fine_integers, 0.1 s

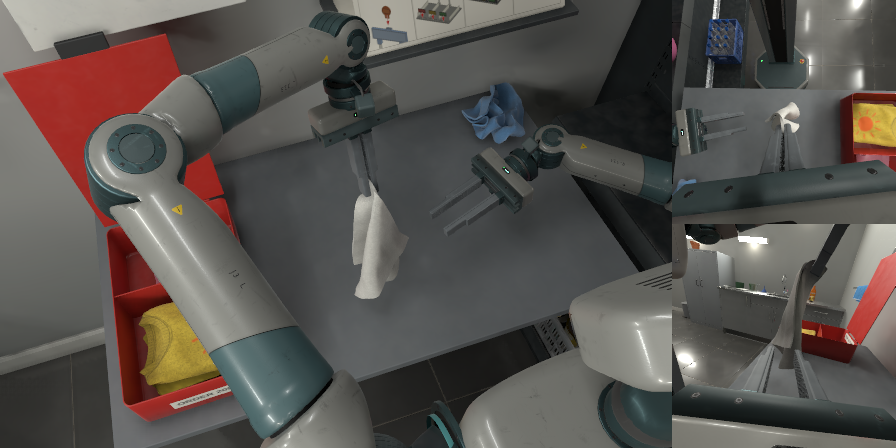R 528 -56 214, -24 95 -20, 97 24 0, 36. L 544 89 369, -30 -6 -95, -17 99 -1, 3. Base. Camera 2 270 1126, 54 -12 -83, -30 -95 -6
52778,-5633,21444,-11586,-14768,-9407,3611,54354,8867,36934,2429,-28175,479,299,0,0,0

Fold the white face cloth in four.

53116,-3667,21229,-11018,-14943,-9007,3444,54392,8981,36948,2392,-28170,476,0,20,-11,-2
